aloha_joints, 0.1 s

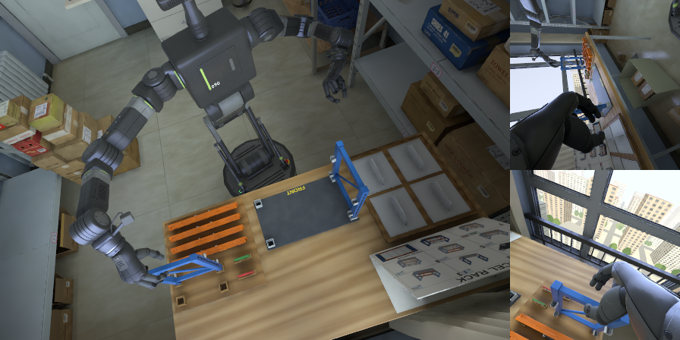R joints 89 62 -66 61 88 -69 17, 587 -490 316, 8 33 -94, 97 -24 0, 34, tips 15 22 124, 24 71 125, 6 71 125, -10 40 66, -21 39 60. L joints -31 48 41 127 98 -64 -103, 339 358 173, 77 0 -64, -1 100 0, 24, tips 15 -27 124, 24 -67 125, 6 -66 125, -10 -40 66, -21 -39 60. Torso joints 364. Base. Camera 886 -177 1069, -47 8 -88, 51 84 -19
[-0.545, 0.830, 0.724, 2.222, 1.712, -1.120, -1.802, 0.25, 0.015, -0.027, 0.124, 0.024, -0.067, 0.125, 0.006, -0.066, 0.125, -0.010, -0.040, 0.066, -0.021, -0.039, 0.060, 1.553, 1.081, -1.154, 1.058, 1.527, -1.209, 0.295, 0.35, 0.015, 0.022, 0.124, 0.024, 0.071, 0.125, 0.006, 0.071, 0.125, -0.010, 0.040, 0.066, -0.021, 0.039, 0.060, 0.364, 0.000, 0.000, 0.000]

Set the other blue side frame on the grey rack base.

[-0.545, 0.831, 0.724, 2.223, 1.712, -1.120, -1.801, 0.25, 0.015, -0.028, 0.124, 0.023, -0.067, 0.125, 0.007, -0.066, 0.125, -0.011, -0.040, 0.066, -0.021, -0.039, 0.060, 1.541, 1.086, -1.150, 1.051, 1.533, -1.196, 0.290, 0.35, 0.015, 0.023, 0.124, 0.024, 0.072, 0.125, 0.006, 0.071, 0.125, -0.010, 0.040, 0.066, -0.021, 0.040, 0.059, 0.364, 0.000, 0.000, 0.000]
